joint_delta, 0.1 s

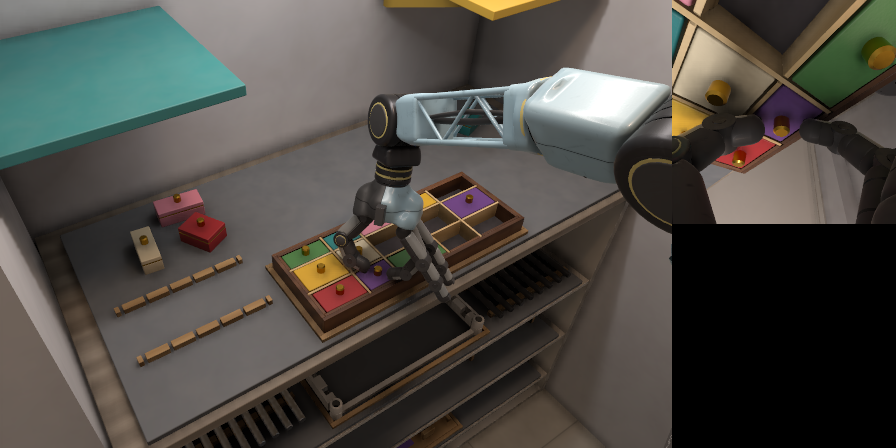R joints -27 29 -41 98 35 74 134, 684 33 59, -11 29 -95, -94 -33 1, 30, tips 0 -29 157, 30 118 163, 0 24 160, -30 120 161. Torso joints 312. Camera 316 611 793, 46 -58 -67, -78 -63 0

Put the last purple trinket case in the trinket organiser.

R497490494492483508500503t500498501i500505495m500501500r500504496
